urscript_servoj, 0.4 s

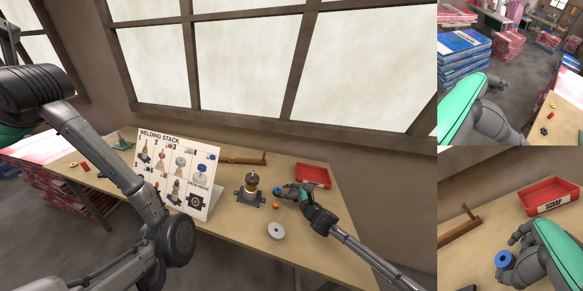R joints 26 44 -45 92 -7 -28 131, 604 -194 37, 55 64 -54, 76 -65 0, 30, tips 16 14 124, 16 75 125, 7 44 65, -10 42 57, -22 40 52. L joints 50 -17 20 136 97 93 -116, 345 476 425, 60 52 -60, 65 -76 0, 96, tips 15 12 123, 21 -106 124, 4 -106 125, -13 -107 122, -28 -104 102. Torso joints 291. Base. Camera 125 14 566, 83 14 -55, 15 -99 -1
servoj([0.4487, 0.7762, -0.7902, 1.6047, -0.1306, -0.4908, 2.2929]) # right
rq_move(174) # right
set_thumb([0.016, 0.014, 0.124]) # right
set_index([0.016, 0.075, 0.125]) # right
set_middle([0.007, 0.044, 0.065]) # right
set_ring([-0.010, 0.042, 0.057]) # right
set_little([-0.022, 0.040, 0.052]) # right
servoj([0.8802, -0.2955, 0.3446, 2.3695, 1.6984, 1.6228, -2.0253]) # left
rq_move(0) # left
set_thumb([0.015, 0.012, 0.123]) # left
set_index([0.021, -0.106, 0.124]) # left
set_middle([0.004, -0.106, 0.125]) # left
set_ring([-0.013, -0.107, 0.122]) # left
set_little([-0.028, -0.104, 0.102]) # left
set_torso([0.291])
set_base([0.000, 0.000, 0.0000])

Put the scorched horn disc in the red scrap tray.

servoj([0.6023, 0.9726, -0.8890, 1.8812, 0.1598, -0.7107, 2.1579]) # right
rq_move(75) # right
set_thumb([0.015, -0.013, 0.124]) # right
set_index([0.015, 0.104, 0.125]) # right
set_middle([0.006, 0.044, 0.073]) # right
set_ring([-0.010, 0.039, 0.064]) # right
set_little([-0.022, 0.040, 0.056]) # right
servoj([0.8738, -0.2967, 0.3469, 2.3702, 1.7016, 1.6204, -2.0214]) # left
set_torso([0.292])
set_base([0.000, 0.000, 0.0004])
